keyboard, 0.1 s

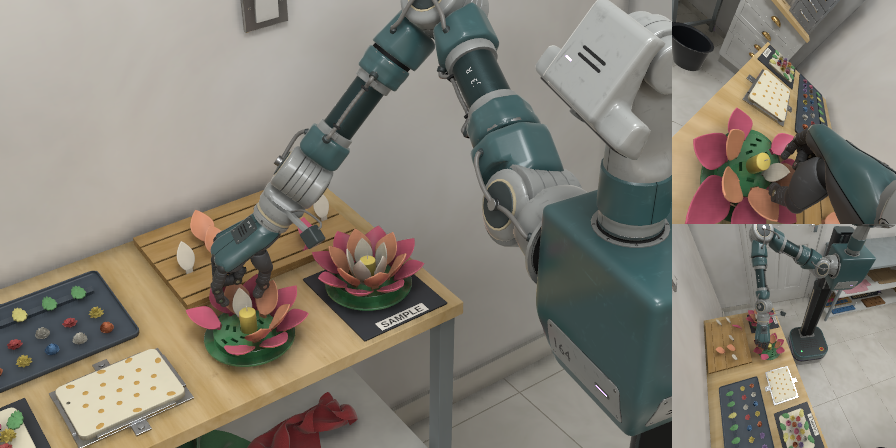R -194 969 1215, -7 99 11, -93 -3 -36, 23, tips 15 21 124, 15 73 125, 6 43 74, -10 40 66, -22 39 60. Base. Camera 1035, -3 57 82, 100 5 0

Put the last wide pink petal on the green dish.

> r6
